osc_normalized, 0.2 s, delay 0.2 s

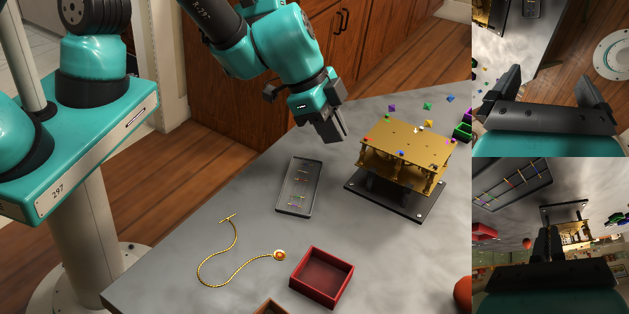R 652 15 100, 53 1 -85, 11 99 7, 6. L 469 173 142, 36 -41 -84, -92 -4 -38, 94. Camera 738 -626 564, -30 71 -64, 92 39 1

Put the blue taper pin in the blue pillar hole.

[-0.017, 0.008, -0.103, -0.008, 0.003, 0.049, 0.83, 0.000, 0.000, 0.000, 0.000, 0.000, 0.000, -1.00]
